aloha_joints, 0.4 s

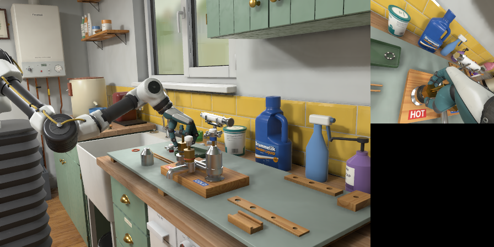R joints 22 43 90 23 -80 29, 507 -532 149, -1 -1 -100, 85 -53 0, 29, tips 16 23 124, 24 67 125, 6 67 125, -10 42 56, -22 42 51. Torso joints 455. Base. Camera -172 -1388 416, 62 76 -18, 77 -64 -4
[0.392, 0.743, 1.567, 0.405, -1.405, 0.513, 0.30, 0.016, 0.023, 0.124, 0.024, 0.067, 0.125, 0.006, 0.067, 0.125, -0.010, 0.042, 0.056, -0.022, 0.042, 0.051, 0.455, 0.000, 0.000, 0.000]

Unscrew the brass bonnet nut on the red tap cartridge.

[0.453, 0.910, 1.394, 1.082, -1.305, -0.362, 0.15, 0.016, 0.045, 0.118, 0.023, 0.056, 0.122, 0.006, 0.059, 0.122, -0.011, 0.042, 0.056, -0.021, 0.041, 0.052, 0.455, 0.000, 0.000, 0.000]
